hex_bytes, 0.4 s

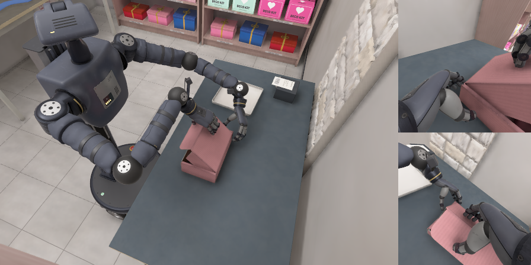R 30 817 662, -2 99 17, 98 5 -19, 72, tips 15 3 124, 21 91 125, 4 91 125, -13 91 122, -28 92 108. L 154 932 701, -56 72 -41, -59 0 81, 72, tips 15 -3 125, 21 -90 126, 4 -90 125, -13 -91 122, -27 -92 108. Base. Camera 987, 1 80 60, 100 -1 0

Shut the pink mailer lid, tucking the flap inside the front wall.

7C988395162F76D8466668008008007FE7FD80C7FD7ED80B8008008008008008008338048358008008003FE800800800800800800800800800800800800800800800800800800
